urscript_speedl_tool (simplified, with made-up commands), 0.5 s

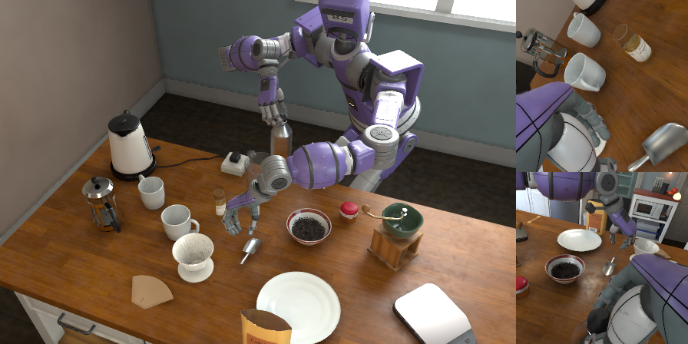R 71 895 1243, 39 91 -16, -37 0 -93, 27, tips 15 23 125, 21 65 126, 4 65 126, -12 64 122. L -45 1008 876, 0 94 -34, 89 -16 -44, 22, tips 15 -28 124, 21 -66 125, 4 -65 125, -12 -66 122. Camera 1121, 0 67 74, 100 1 0

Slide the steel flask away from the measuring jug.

right: speedl(in_tool([0.007, 0.000, -0.016, 0.00, 0.00, 0.00]), a=5)
right: rq_move(231)
right: set_thumb([0.007, 0.057, -0.020])
right: set_index([-0.001, -0.035, -0.014])
right: set_middle([0.000, -0.013, -0.008])
right: set_ring([0.000, -0.004, 0.000])
left: speedl(in_tool([0.000, 0.000, 0.000, 0.00, 0.00, 0.00]), a=5)
left: rq_move(195)
left: set_thumb([0.000, 0.000, 0.000])
left: set_index([0.000, 0.000, 0.000])
left: set_middle([0.000, 0.000, 0.000])
left: set_ring([0.000, 0.000, 0.000])
